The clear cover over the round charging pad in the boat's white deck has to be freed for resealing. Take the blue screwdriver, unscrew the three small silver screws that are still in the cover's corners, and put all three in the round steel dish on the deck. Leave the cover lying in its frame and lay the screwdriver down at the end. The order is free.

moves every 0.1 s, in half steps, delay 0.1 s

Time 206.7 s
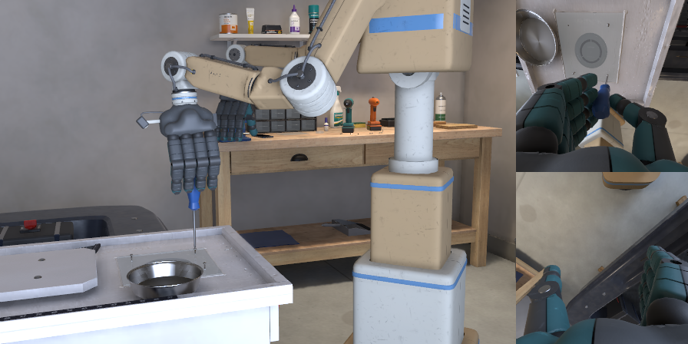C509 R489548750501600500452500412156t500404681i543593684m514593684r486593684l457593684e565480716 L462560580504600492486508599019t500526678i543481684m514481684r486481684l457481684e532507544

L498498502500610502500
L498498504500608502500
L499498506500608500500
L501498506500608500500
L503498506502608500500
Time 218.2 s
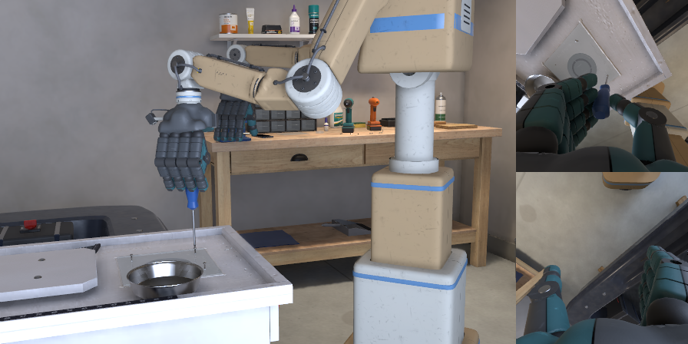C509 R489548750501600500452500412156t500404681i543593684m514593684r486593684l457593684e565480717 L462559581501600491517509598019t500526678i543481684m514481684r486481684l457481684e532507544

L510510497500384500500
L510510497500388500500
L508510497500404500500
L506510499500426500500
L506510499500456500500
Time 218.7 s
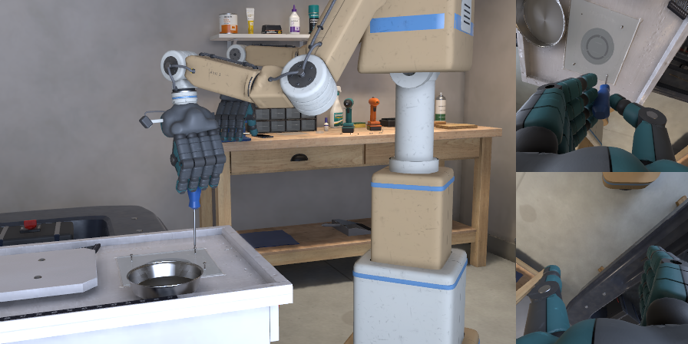C509 R489548750501600500452500412156t500404681i543593684m514593684r486593684l457593684e565480717 L463560581507600496434508575019t500526678i543481684m514481684r486481684l457481684e530506543

L504510498
hold
hold
L502504498500518500500
L502498498500544500500
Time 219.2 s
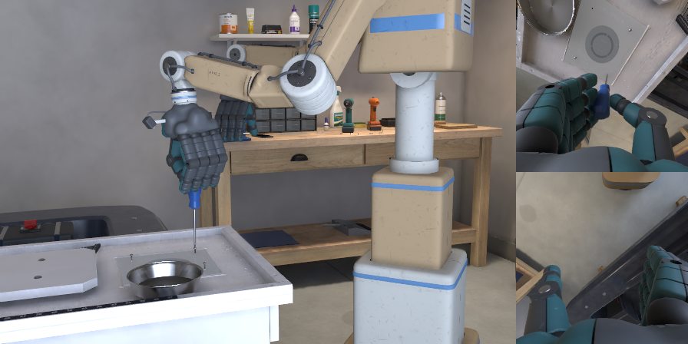C509 R489548750501600500452500412156t500404681i543593684m514593684r486593684l457593684e565480717 L463559581507600496435508575019t500526678i543481684m514481684r486481684l457481684e530505543

L500498498500572500500
L500498498500596502500
L500498502500606502500
L500498502500608502500
L498498504500608502500
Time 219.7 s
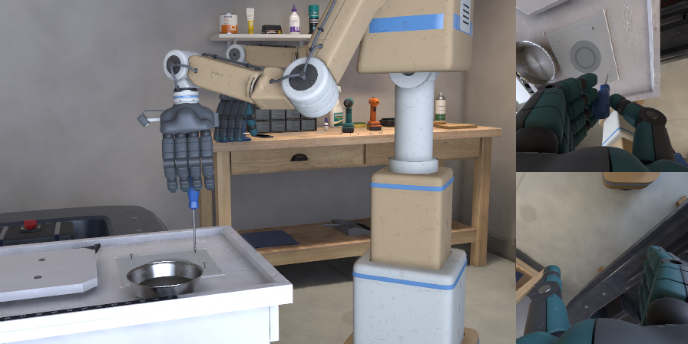C509 R489548750501600500452500412156t500404681i543593684m514593684r486593684l457593684e565480717 L462559580501600492518508598019t500526678i543481684m514481684r486481684l457481684e532507544

L498498504500608502500
L498498504500608502500
L501498506502610500500
L503498506502608500500
L503498506502608502500
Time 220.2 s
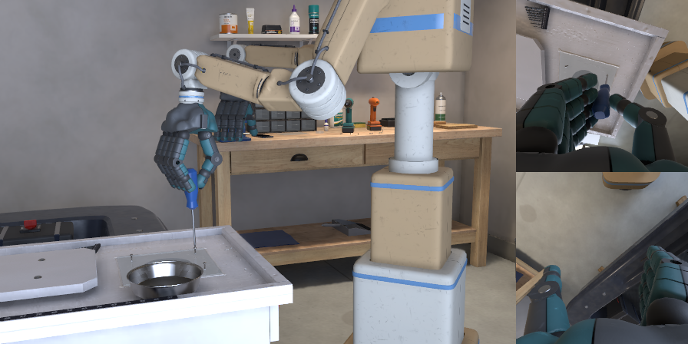C509 R489548750501600500452500412156t500404681i543593684m514593684r486593684l457593684e565480717 L461559582493600495594508534019t500526679i543481684m514481684r486481684l457481684e535508542

L505498506500610502500
L507498505500610500500
L507498505502610500500
L506498503502608500500
L506498501500608500500
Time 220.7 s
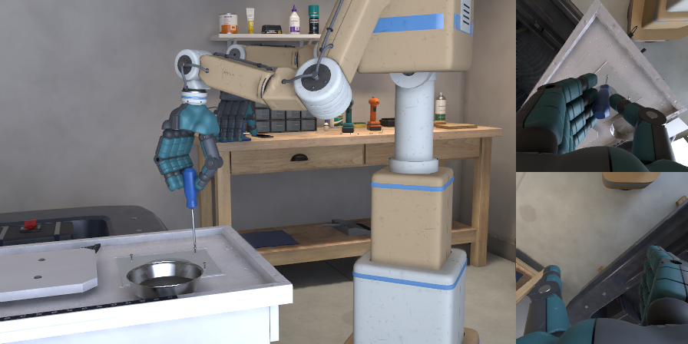C509 R489548750501600500452500412156t500404681i543593684m514593684r486593684l457593684e565480717 L462559583492600504576509436019t500526679i543481684m514481684r486481684l457481684e537507537

L508498501500608500500
L508498501502608500500
L508498499502608500500
L508498497500610500500
L508498497500610500500
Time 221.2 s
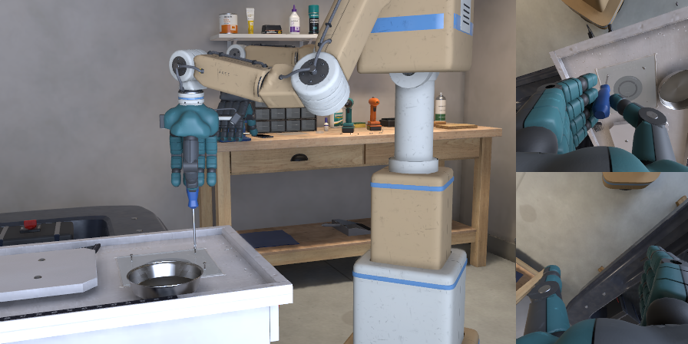C509 R489548750501600500452500412156t500404681i543593684m514593684r486593684l457593684e565480717 L463559583499600509482509402019t500526679i543481684m514481684r486481684l457481684e535505535

L506498497500608500500
L506498495500608500500
L506498495500610500500
L504498496500610500500
L502498496500610500500
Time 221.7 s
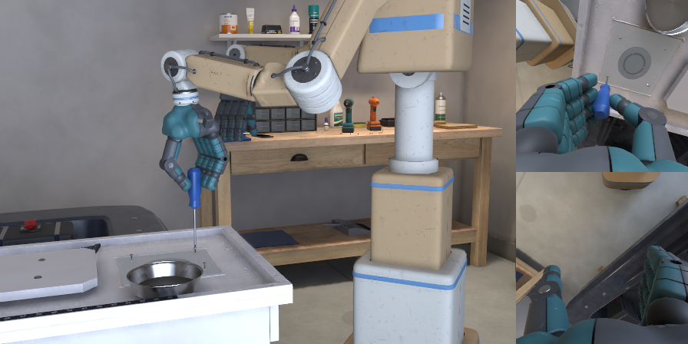C509 R489548750501600500452500412156t500404681i543593684m514593684r486593684l457593684e565480717 L464559582507600506406509466019t500526679i543481684m514481684r486481684l457481684e531504537

L502498496500606500500
L502498498500590502500
L502498498500564502500
L504504500498514500500
L504510502498464500500
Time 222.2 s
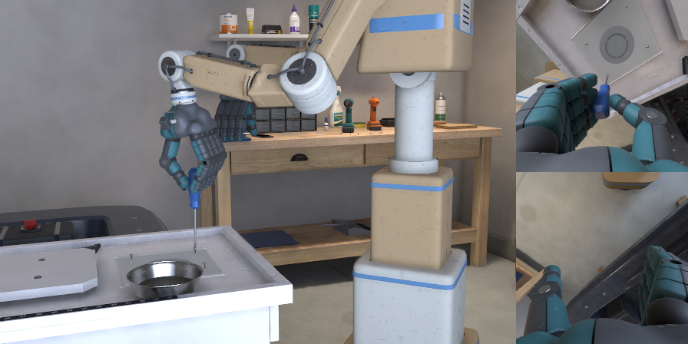C509 R489548750501600500452500412156t500404681i543593684m514593684r486593684l457593684e565480717 L464559581509600500405508530019t500526678i543481684m514481684r486481684l457481684e530505540

L504510504498422500500
L504510502498396500500
L504510502498386498500
L502510502498384498500
L502510500498384498500
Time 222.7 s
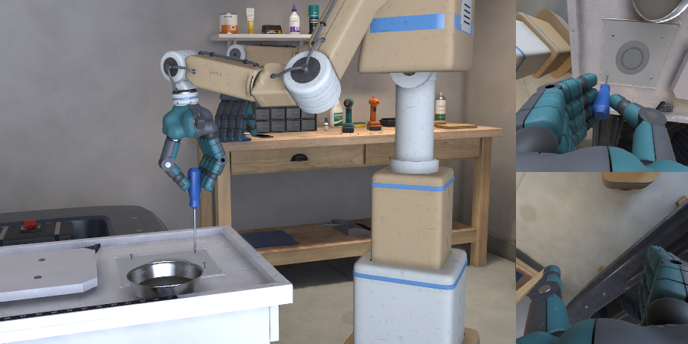C509 R489548750501600500452500412156t500404681i543593684m514593684r486593684l457593684e565480717 L464559583505600507417508444019t500526678i543481684m514481684r486481684l457481684e532504537

L502510500500382498500
L502510500500382498500
L500510500498382498500
L500510500498382498500
L500510498500382498500
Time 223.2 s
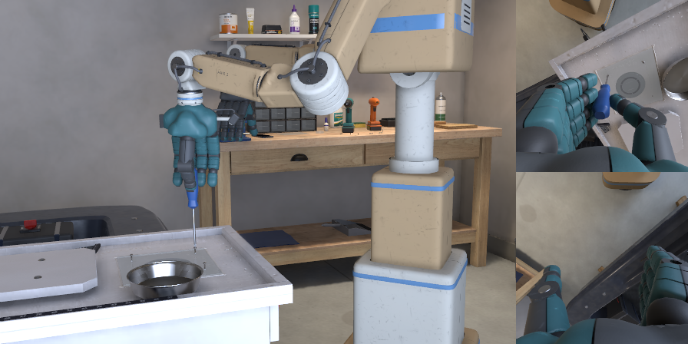C509 R489548750501600500452500412156t500404681i543593684m514593684r486593684l457593684e565480717 L463559584496600508510509401019t500526678i543481684m514481684r486481684l457481684e535505535

L502510498500382498500
L502510496498382498500
L501510494498380498500
L502510496500380498500
L501510494500382498500
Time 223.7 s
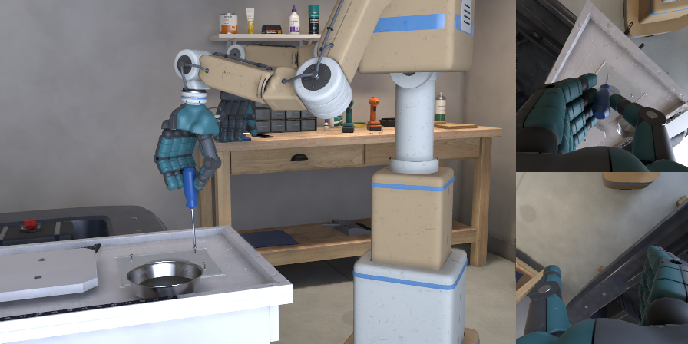C509 R489548750501600500452500412156t500404681i543593684m514593684r486593684l457593684e565480717 L461559583491600501592509462019t500526678i543481684m514481684r486481684l457481684e537508539

L503510494500382498500
L503510494500382500500
L505510493500382500500
L507510493500382498500
L507510493500382498500
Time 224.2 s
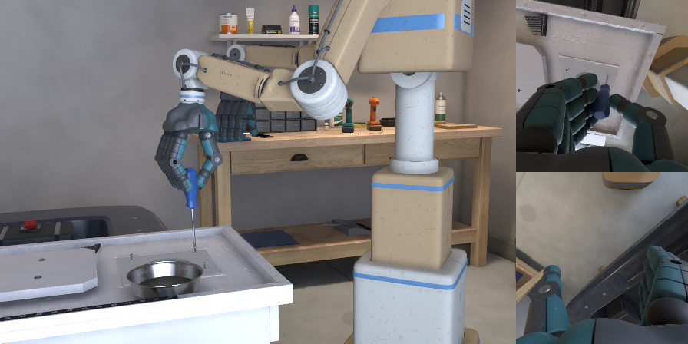C509 R489548750501600500452500412156t500404681i543593684m514593684r486593684l457593684e565480717 L461559581495600493576509564019t500526678i543481684m514481684r486481684l457481684e534508543

L508510495500384500500
L510510497500386500500
L510510497500384500500
L508510497500388500500
L508510497500404500500
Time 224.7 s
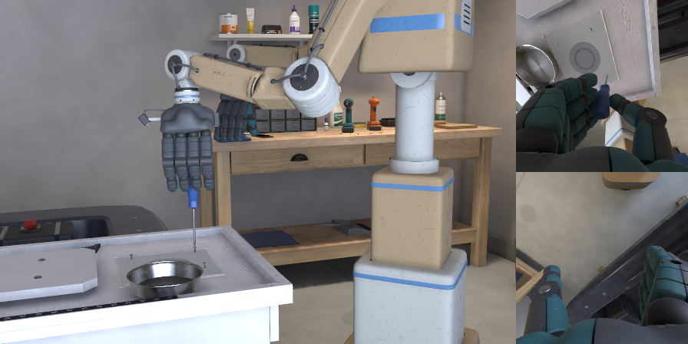C509 R489548750501600500452500412156t500404681i543593684m514593684r486593684l457593684e565480717 L462559581504600492480508598019t500526678i543481684m514481684r486481684l457481684e531506544

L508510497500426500500
L506510497500458500500
hold
hold
L504504500500486500500t500481494i500509497m500509497r500509497l500509497
